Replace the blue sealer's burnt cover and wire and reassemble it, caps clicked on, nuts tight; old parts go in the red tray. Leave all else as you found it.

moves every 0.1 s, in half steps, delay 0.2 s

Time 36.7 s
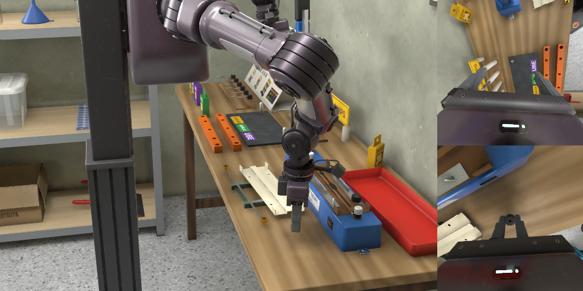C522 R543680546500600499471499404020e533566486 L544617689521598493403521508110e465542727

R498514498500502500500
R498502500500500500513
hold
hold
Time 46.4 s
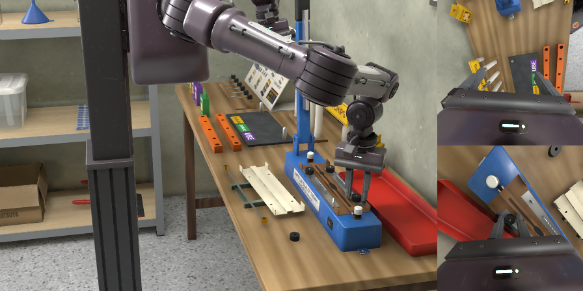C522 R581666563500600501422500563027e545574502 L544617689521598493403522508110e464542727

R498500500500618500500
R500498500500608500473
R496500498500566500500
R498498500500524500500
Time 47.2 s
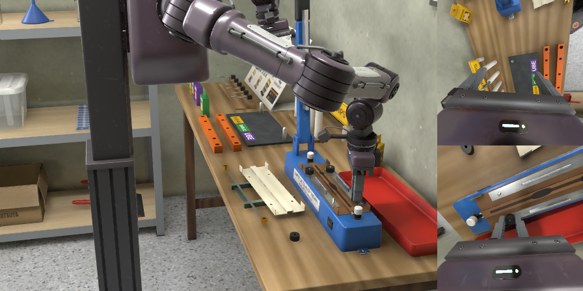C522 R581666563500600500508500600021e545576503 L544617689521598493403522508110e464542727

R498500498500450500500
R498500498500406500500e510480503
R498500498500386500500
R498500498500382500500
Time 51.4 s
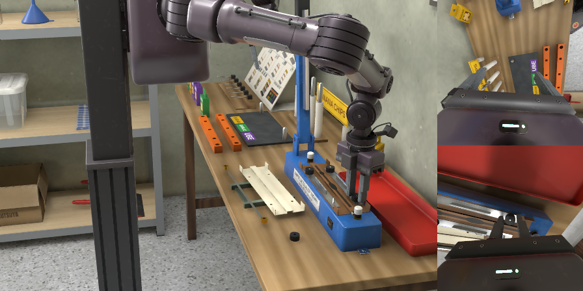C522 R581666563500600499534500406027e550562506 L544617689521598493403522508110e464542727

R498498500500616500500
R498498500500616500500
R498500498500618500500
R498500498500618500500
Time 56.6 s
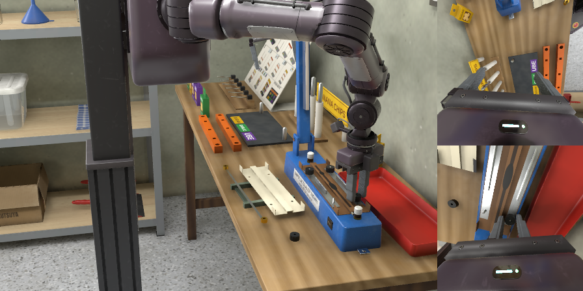C522 R581666563500600499586500551027e553553509 L544617689521598493403522508110e464541727

R498500500500616500500
R498500498500616500500
R498498498500616498500e495516493
R498498500500614498500
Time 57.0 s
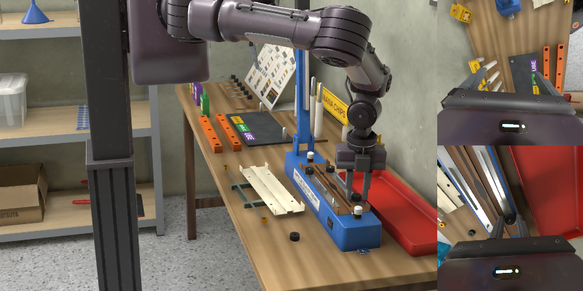C522 R581666563500600499595500469027e551559507 L544617689521598493403522508110e464541727

R498500500500614500500
R498500498500616500500
R498498498500616500500
R498498498500614500500
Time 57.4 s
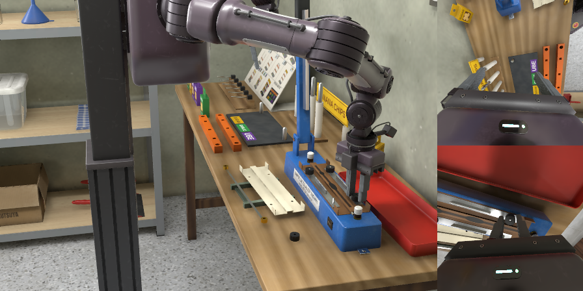C522 R581666563500600499526499403027e550563505 L544617689521598493403522508110e464541727

R498500500500614500500e496514499
R498500500500614500500
R498498500500614500500
R498500498500616500500
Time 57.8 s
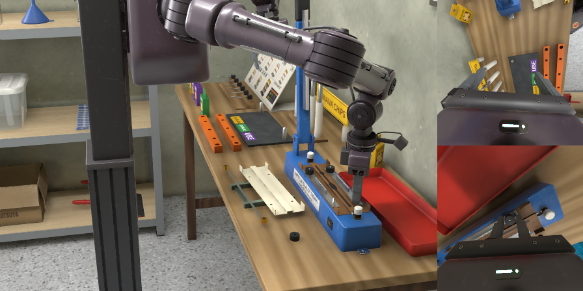C522 R581666563499600500442500419027e548567504 L544617689521598493403522508110e464541727

R498500498500616500500
R498498498500614500500e498514502
R500498500500614500500
R498498500500616500500
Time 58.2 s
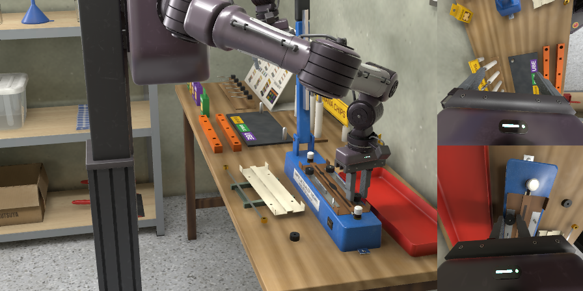C522 R581666563499600500402499482027e547571503 L544617689521598493403521508110e464541727

R496500499500608500473
R498500500500566500500
R498500498500522500500
hold
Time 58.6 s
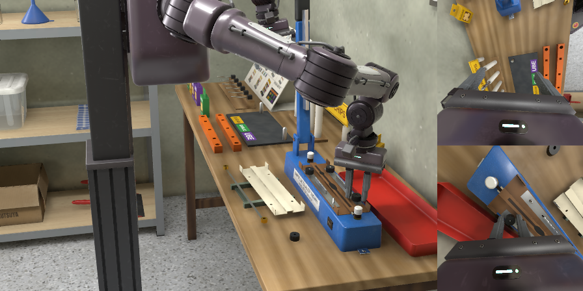C522 R581666563500600501421499561027e545575502 L544617689521598493403522508110e464541727

hold
hold
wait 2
R498498500500452500500e507488505
R498498500500402500500
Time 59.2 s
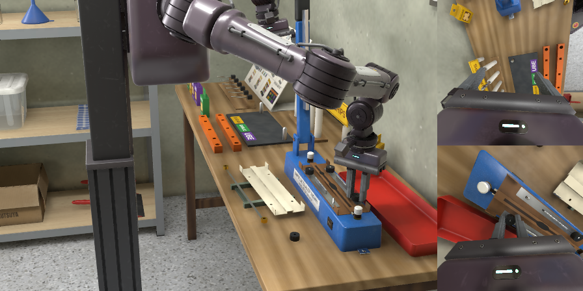C522 R581666563500600501422499562021e545575502 L544617689521598493403522508110e464541727

R498498500500386500500
R498498500500386500500
R498498500500384500500
R498498500500384500500e511482509
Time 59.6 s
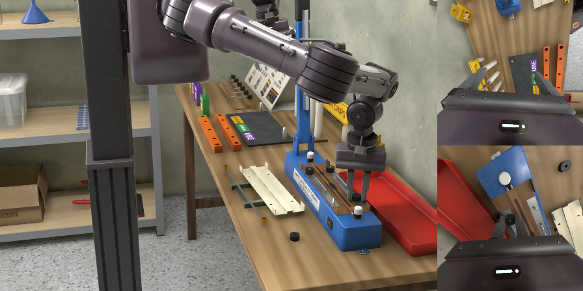C522 R581666563500600500401500487021e547571503 L544617689521598493403522508110e464541727

R496498499500386500500
R496498499500384500500
R496498499500384500500e511480509
R496498498500384500500
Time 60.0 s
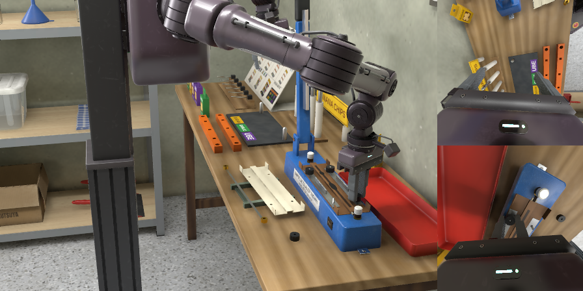C522 R581666563500600500439500421021e548567504 L544617689521598493403521508110e464541727

R496498498500384500500
R496498498500386500500
R496498498500386500500e512478516
R496498498498384500500
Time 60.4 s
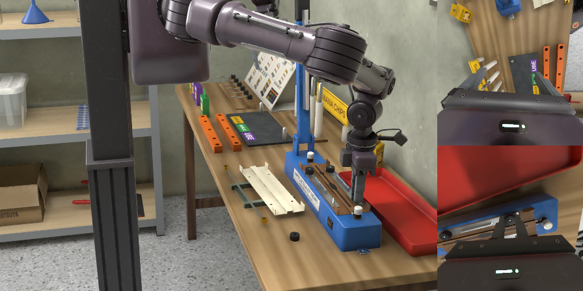C522 R581666563500600500522500403021e550563505 L544617689521598493403522507110e464541727

R498498498500384500500
R498496498500386500500
R498496498500386500500
R498496498500384500500
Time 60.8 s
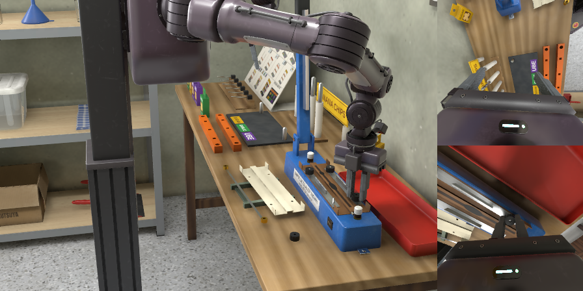C522 R581666563500600500590500455021e551558507 L544617689521598493403522508110e464541727

R498496498500384500500e512472518
R498494498500394500500
R498494498500434500500
hold
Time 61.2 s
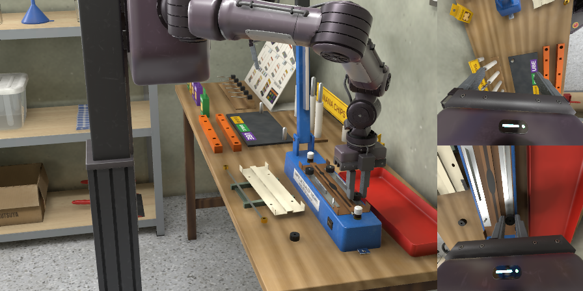C522 R581666563501600500592499540021e553552509 L544617689521598493403522508110e464542727

hold
hold
R498486498500504500500
R496474498500510500500
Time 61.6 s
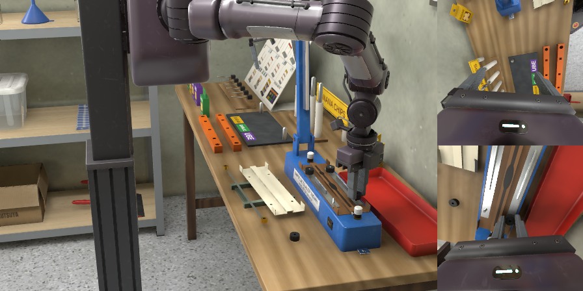C522 R581665563500600500582500557021e553552509 L544617689521598493403522508110e464542727

R485474492500532500500
R472480484500558500500
R455490474500580500500
R444496469500594500500
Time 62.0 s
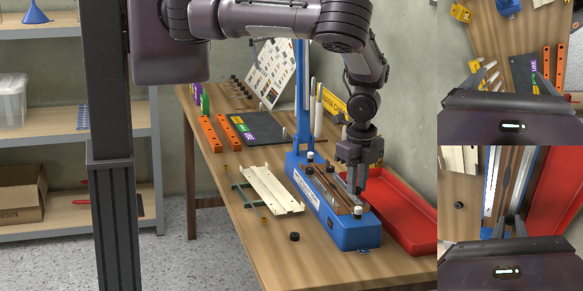C522 R578660561500600500594500535021e551551505 L544617689521598493403522508110e464542727

R438500468500600500500
R438500466500602500500e467512459
R440506468500604500500e469508462
R443514471500602500500
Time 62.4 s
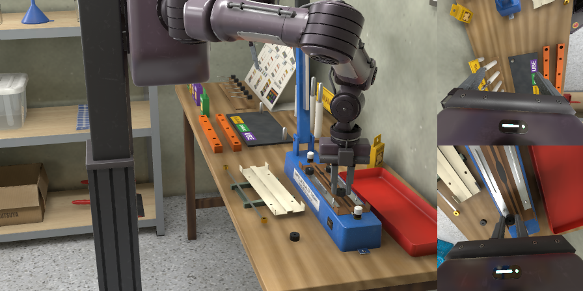C522 R567660555500600500596500471021e543554494 L544617689521598493403522508110e464541727

R453532476500602502500
R466546482500602502500
R481558490500602500500
R493564495500600498500
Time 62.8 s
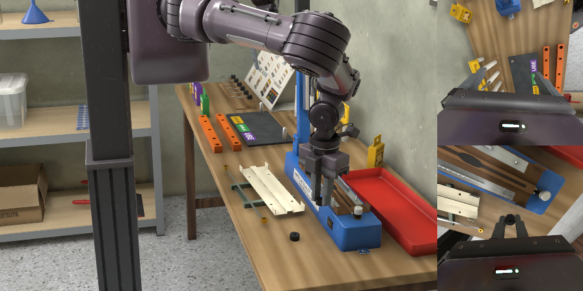C522 R556665550499600500547500412021e537559488 L544617689521598493403522508110e464541727

R498558498500586498500e508530515
R498550500500568500500
R498538500500538500500
R498526500500512498500
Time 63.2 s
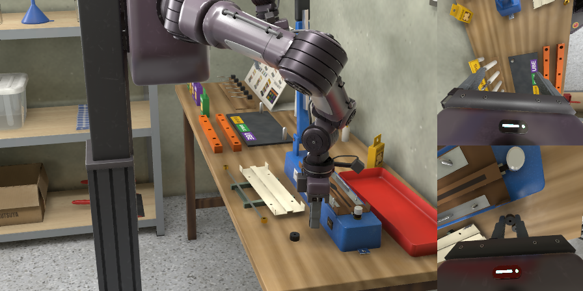C522 R554678549500600500479500402021e538566491 L544617689521598493403521508110e465541727

R500512500
R498502500500500500512
hold
hold
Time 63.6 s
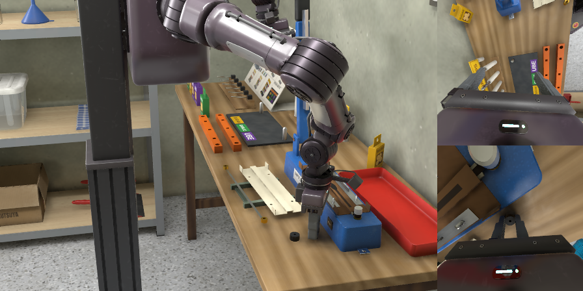C522 R554683549500600500468500405021e539568492 L544617689521598493403522508110e464541727

hold
hold
hold
hold
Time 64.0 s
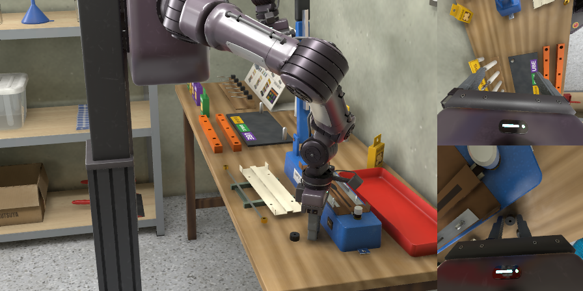C522 R554683549500600500468500405033e539568492 L544617689521598493403521508110e465541727

hold
R498480498500506500500
R498458500500516500500
R498434500502544500500
R500418502500572500500
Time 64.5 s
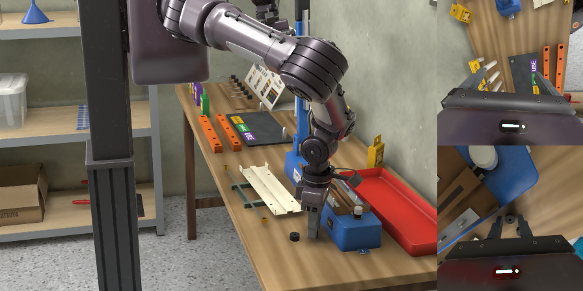C522 R554677549500600500459500409033e538566490 L544617689521598493403521508110e464541727

R502416512500584500500e497472492
R508424529500588500500
R519448557500592500500
R526474580500594500500
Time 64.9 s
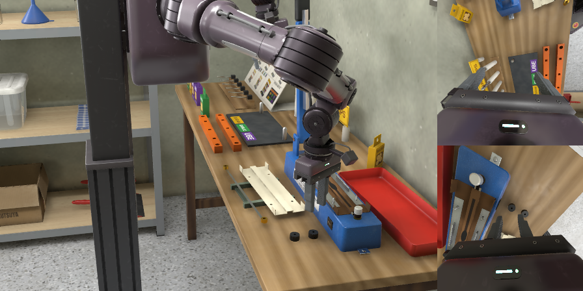C522 R555661552500600501416501445033e536561487 L544617689521598493403522508110e465541727

R529490590500596502500
R530496595500598502500e565504591
R528498594500598500500e562486599
R528496592498598498500e550492597
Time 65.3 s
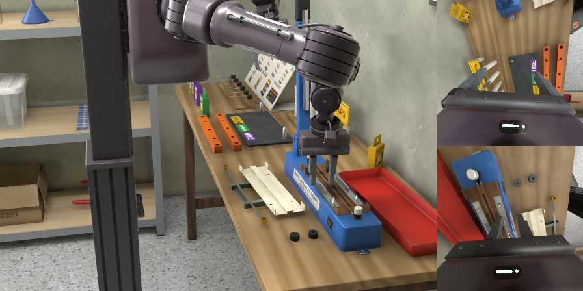C522 R562658571500600500401500515033e549563503 L544617689521598493403521508110e465541727

R528496592500596500500e538496594
R529496590500596500500e530498595
R527498584500592500500e519510585
R525502576500582500500e510520578
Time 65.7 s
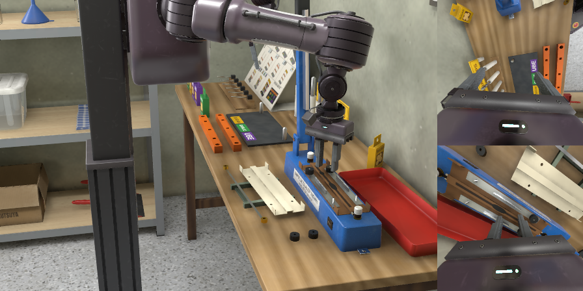C522 R569657592500600499437501578033e558562525 L544617689521598493403522508110e464541727

R516512550502556498500
R505520523502528498500
R501514504500512498500
hold
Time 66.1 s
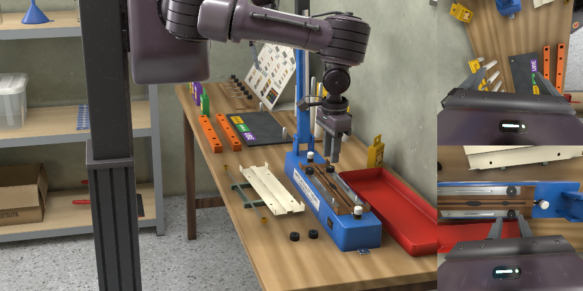C522 R573660605500600499477501597033e559566537 L544617689521598493403522507110e464541727

hold
hold
R498510498502498500500
R500522498
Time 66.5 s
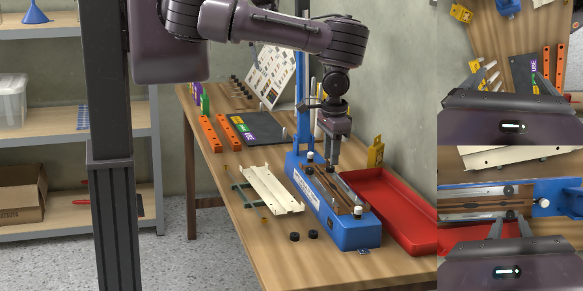C522 R573661605500600499478501598033e559567537 L544617689521598493403522508110e464541727

R500526498502500500500
R498522498
R498512498
R498502498
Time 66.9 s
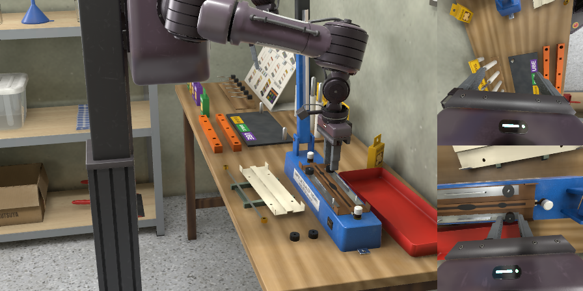C522 R573666605500600500478500597033e559569537 L544617689521598493403522507110e464541727

hold
R498498498500500500467
hold
hold
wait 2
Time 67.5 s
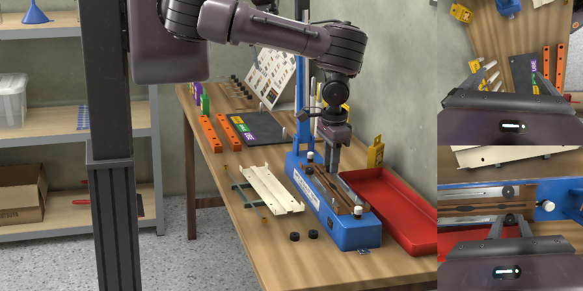C522 R573666605500600500478500597029e559570538 L544617689521598493403522508110e464541727

hold
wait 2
R498500498500450500500
R498500498500400500500e506474513
R498500498500384500500
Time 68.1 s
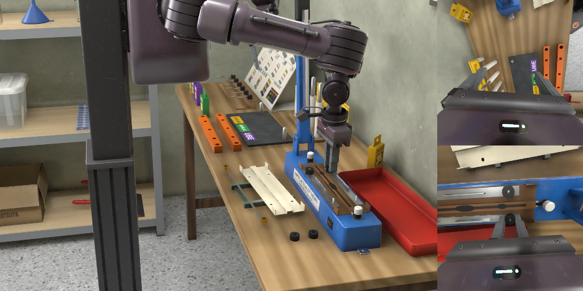C522 R573666605500600500473500596022e559569538 L544617689521598493403522508110e464541727

R498500498500382500500
R498500498500382500500e505470521
R498500498500384500500
R498500498500384500500e503464523
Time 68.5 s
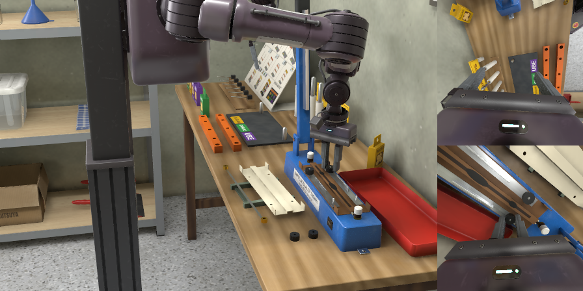C522 R573666605499600500408499540022e560562541 L544617689521598493403522508110e464541727

R498500498500382500500
R499500496500382500500
R498500498500384500500e503466527
R498500498500384500500
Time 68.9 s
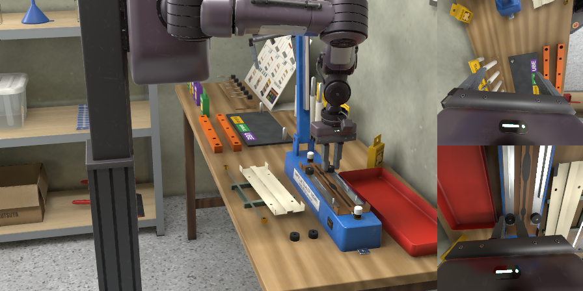C522 R573666605500600500418499443022e561554545 L544617689521598493403522508110e464541727

R498500498500382500500
R500500498500382500500e497484520
R500500498500384500500e499498510
R500500498500382500500e502504498
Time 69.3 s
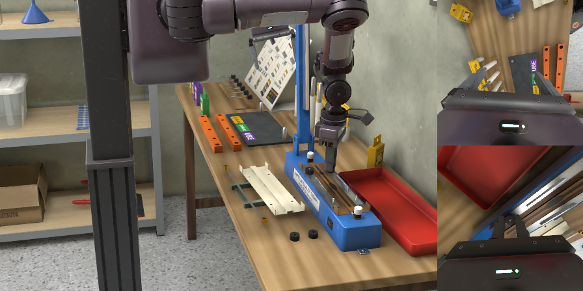C522 R573666605500600499482499402022e560548550 L544617689521598493403522508110e464541727

R500500498500384500500e499502504 Le504500501
R500500498500384500500e499496508
R500500498500382500500e499498504
R500500498502382500500e500504500
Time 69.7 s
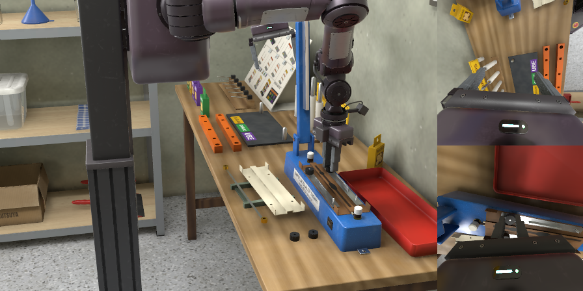C522 R573666605500600499573499432022e560547550 L544617689521598493403522508110e465542727

R500500498502382500500e500500502
R498500498502382500500e500498502
R498500498500382500500e499500504
R498500500500384500500e499502504
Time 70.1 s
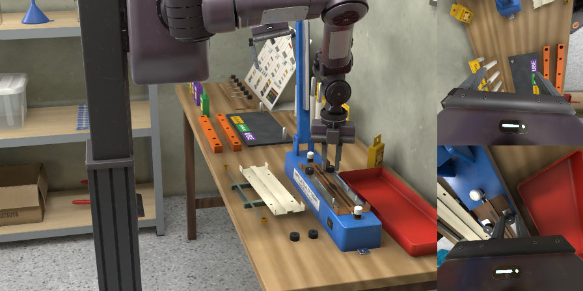C522 R573666605501600500599499516022e560546550 L544617689521598493403522508110e465542727

R498500500500392500510e499496508
R498500498500432500505
hold
hold
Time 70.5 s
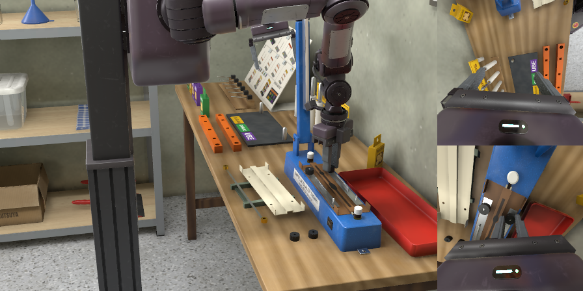C522 R573666605501600500563500578022e560545551 L544617689521598493403522508110e464542727

R498500498502500500500
hold
R498498498500508500500e503510494
R498498500500550500500e505536480 Le506496499
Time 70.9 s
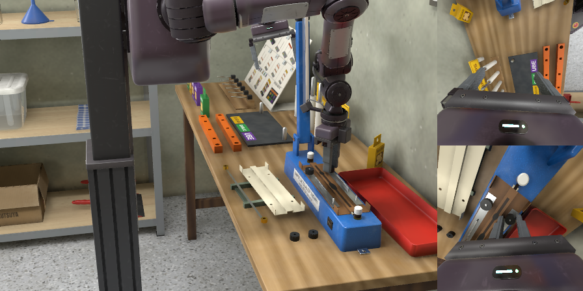C522 R573667605500600501562499579027e560545551 L544617689521598493403522507110e464542727

R498500498500594500500
R499500496500614500500
R500498498500618500500
R498500498500616500500
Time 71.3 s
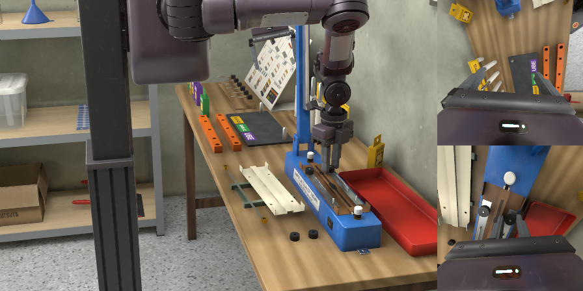C522 R573666605501600500595499530027e561553545 L544617689521598493403522508110e464542727

R498498498500616500500
R498498498500616500500
R498500498500618500500
R498500498500618500500e497526496
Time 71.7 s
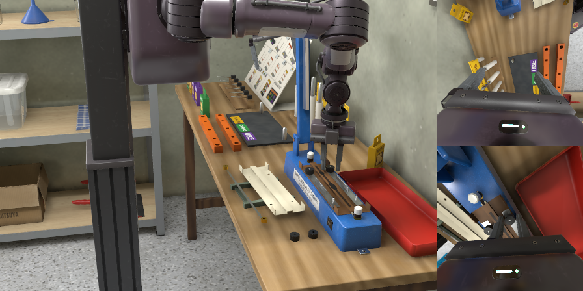C522 R573666605500600500589500454027e560561541 L544617689521598493403522508110e464542727

R498500498500616500500
R498498498500616500500
R496498498500616500500e494526497
R498498498500618500500
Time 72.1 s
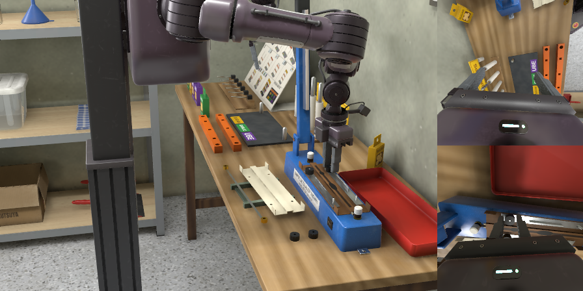C522 R573666605500600500519500402027e559567539 L544617689521598493403522508110e464542727

R498500498500618500500e494524497
R498500498500618500500e496518499
R498498498500616500500e500502502
R498498498500616500500e501496506 L498498498
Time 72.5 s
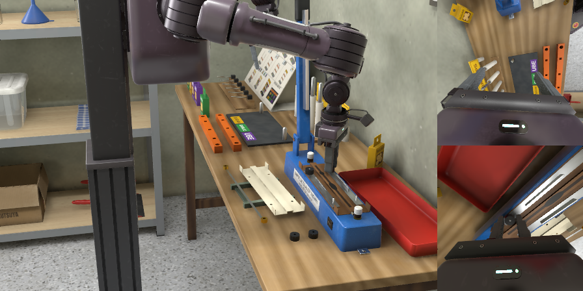C522 R573667605499600500435499424027e558572537 L544617689521598493403522508110e464542727

R498498498500616500500e501500506
R498500500500618500500e501498506
R498498498500618500500
R498498498500616500500e500502502
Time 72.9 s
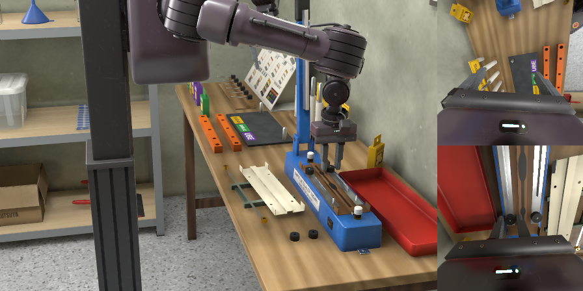C522 R573667605499600500401499515027e558571537 L544617689521598493403521508110e464542727

R498500498500618500500e500500502
R498498500500618500500e501498506
R498498498500608500473
R498498498500566500500
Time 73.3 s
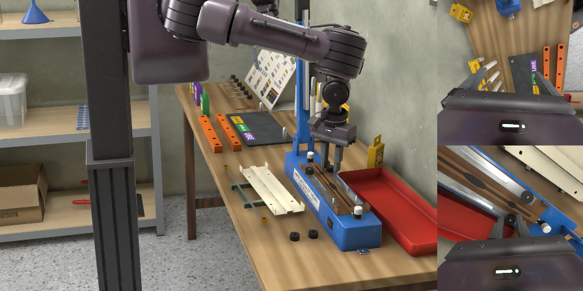C522 R573666605500600500441500581027e558572537 L544617689521598493403522508110e464542727

R499500496502524500500
hold
hold
hold
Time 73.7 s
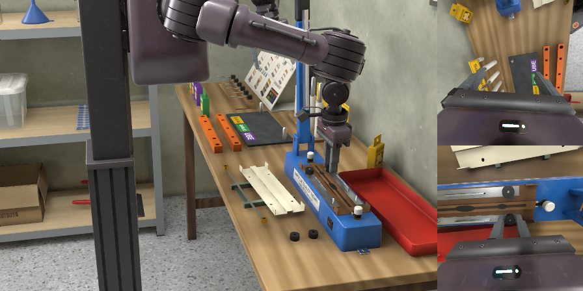C522 R573667605500600501478499598026e557573536 L544617689521598493403522508110e464542727

R498498498500490500500e503490506
R498498498498450500500e506480513
R498498498498406500500
R498498498500386500500
